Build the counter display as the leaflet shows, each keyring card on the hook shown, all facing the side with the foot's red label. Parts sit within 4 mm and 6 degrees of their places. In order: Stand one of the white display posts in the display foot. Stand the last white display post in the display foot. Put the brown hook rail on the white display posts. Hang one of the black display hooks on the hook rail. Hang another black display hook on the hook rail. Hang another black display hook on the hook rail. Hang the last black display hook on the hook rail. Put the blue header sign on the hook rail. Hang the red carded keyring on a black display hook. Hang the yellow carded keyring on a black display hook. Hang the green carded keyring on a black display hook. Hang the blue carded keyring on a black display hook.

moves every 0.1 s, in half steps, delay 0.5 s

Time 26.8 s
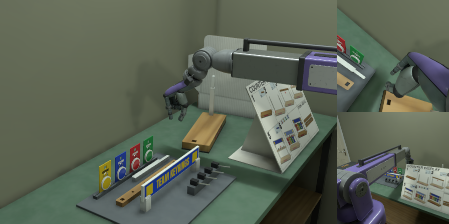C521 R507637600508600494415510552007t515529622i515566623m507537587r491531579l482532570e552582582

R501520499
R504506501
hold
hold
hold
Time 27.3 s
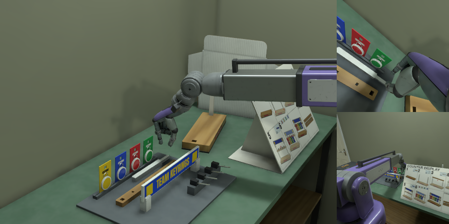C521 R500653587509599494417510555007t515529622i515566623m507537587r491531579l482532570e544596568

hold
hold
R504498501
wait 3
Rt500502501i501497500
Rt500503499i501495499m500499499r500500498
Rt500501500i500499500m499500500r500500499
